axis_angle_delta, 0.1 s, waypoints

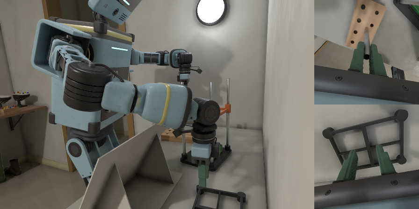R 500 -324 838, 0 0 -100, 14 99 0, 36. L 382 280 1003, 0 0 -100, 2 -100 0, 11. Base. Camera 517 -867 1176, -26 95 -19, 97 25 -6

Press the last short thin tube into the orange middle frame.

right position: 0.0 0.0 0.0
left position: 5.3 -4.0 7.8; rotation: 0.43 -0.89 0.16 0.3; gripper: 0.0
base: 0.0 0.0 0.0
